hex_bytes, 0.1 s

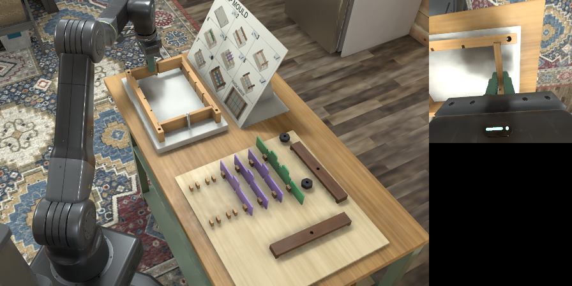R -226 999 1241, 0 100 0, -43 0 90, 11. Base. Camera 1084, 0 75 67, 100 1 0

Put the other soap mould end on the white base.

8047FF81F800800800FFF800800800
